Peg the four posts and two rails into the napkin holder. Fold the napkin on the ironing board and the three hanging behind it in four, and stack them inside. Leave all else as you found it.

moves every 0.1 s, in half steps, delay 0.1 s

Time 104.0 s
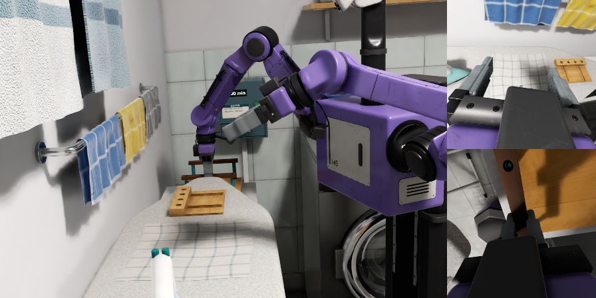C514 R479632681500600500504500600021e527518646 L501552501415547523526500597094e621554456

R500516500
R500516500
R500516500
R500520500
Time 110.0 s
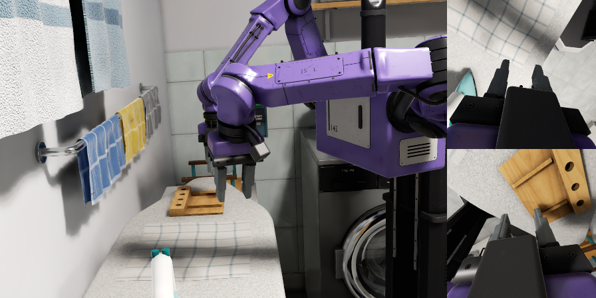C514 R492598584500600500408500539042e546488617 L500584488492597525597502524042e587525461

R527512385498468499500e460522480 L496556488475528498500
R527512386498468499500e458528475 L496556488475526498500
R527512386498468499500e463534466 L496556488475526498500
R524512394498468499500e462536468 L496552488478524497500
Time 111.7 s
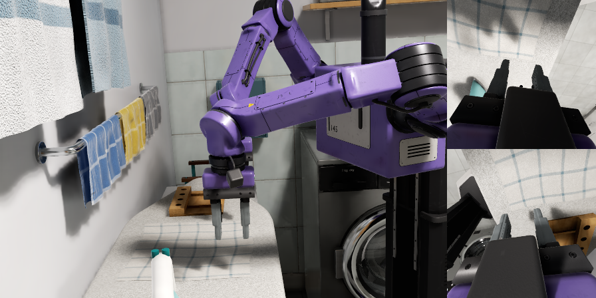C514 R501602548500600499400500505042e533498608 L498602484500600500600500495042e577528464

R501588503e467536478 L499588497
R501568503e472530488 L500568500
R501544503499500502500e483520494 L500542500
R501526503e491512497 L501526503
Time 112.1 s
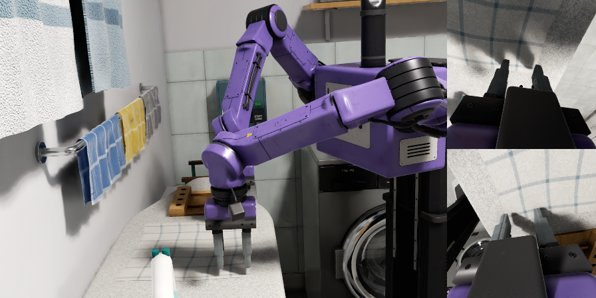C514 R501617549500600500400500505042e528505603 L498618483500600500600500495042e574534464

R502520501e490508499 L502520501
R502516501e491506501 L500516500
R500510500
hold
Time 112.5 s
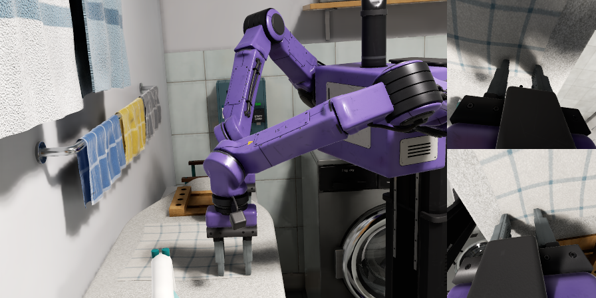C514 R501620549499600500400499505042e526507603 L498620484500600500600500495042e573535464

hold
hold
R500508500500500500495 L500510500500500500495
hold
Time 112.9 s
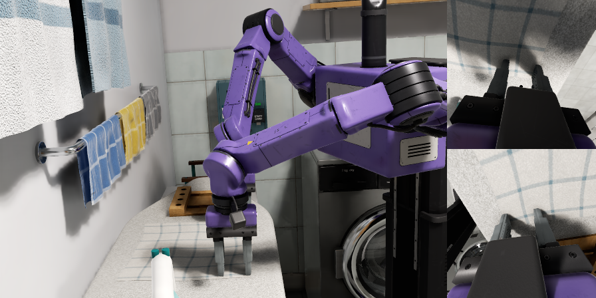C514 R501620549499600500400499505042e526507603 L498620484500600500600500495039e573535464

hold
hold
R498508499502500501495 L498510499500500500495
hold
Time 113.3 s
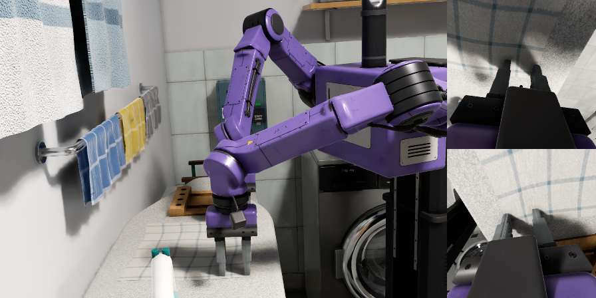C514 R501620549500600500400500505033e526507603 L498620484500600500600500495033e573535464

hold
hold
R496508499500500500494 L498510499500500500494
hold
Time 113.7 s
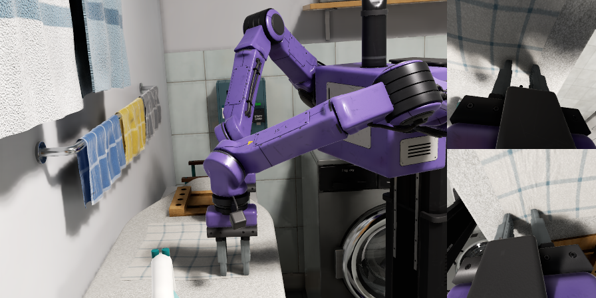C514 R502620549499600500400499505027e526507603 L498620484500600500600500495027e573535464

hold
hold
R496508501500500500495 L498510499500500500494
hold
hold
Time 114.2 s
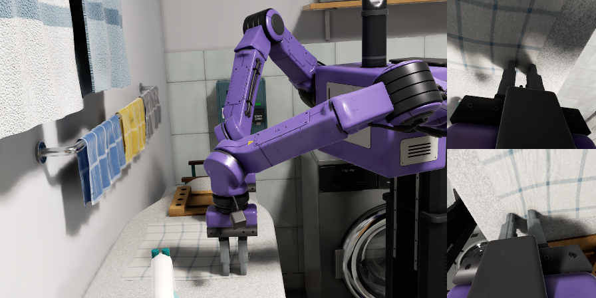C514 R502620549500600500400500505023e526507603 L498620484500600500600500494022e573535464

hold
R497508501500500500494 L498510499500498500495
hold
hold
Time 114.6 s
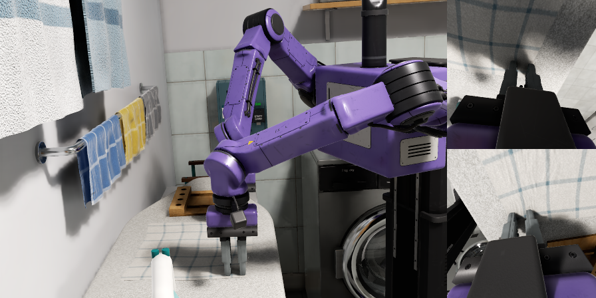C514 R501620549500600500400500505017e526507603 L498620484500600500600500495018e573535464

hold
R498508499502500501491 L498510499500500500491
R498508499502500501491 L498510499500500500491
R496508499500500500495 L498510499500500500495
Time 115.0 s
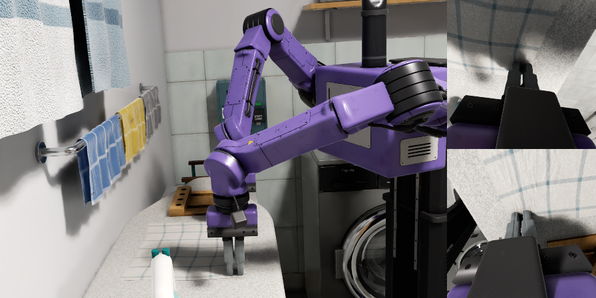C514 R502620549499600500400499506007e526507603 L498620484500600500600500495009e574535464

L498510499500500500495
R496508501
hold
hold
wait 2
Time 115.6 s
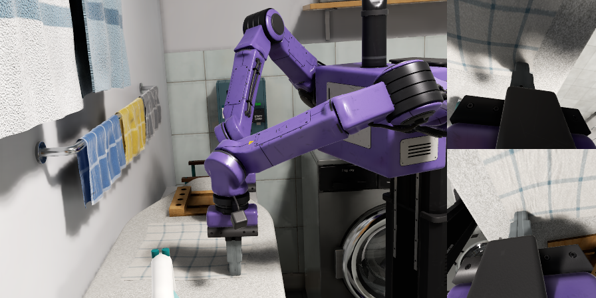C514 R502620549500600499400500506000e526507603 L499620484499600500600501495000e574535464

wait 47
R496496501 L496498499
R496486501502500501540 L496488499500500500540
R490486499502500501540 L489486500500500500540
R485490499500500500540 L487490502500500500540
R483498500500500500540 L482496504500500500540
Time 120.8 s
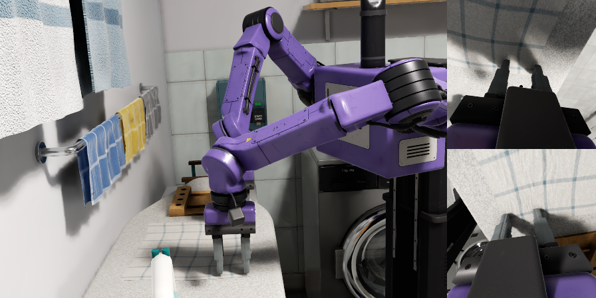C514 R500618549499600500400499506051e527506604 L497619483500600500600500495053e574534464

R478500501 L478500503
R477502500 L476502502
R479502499 L478502501
R485506499 L487508502
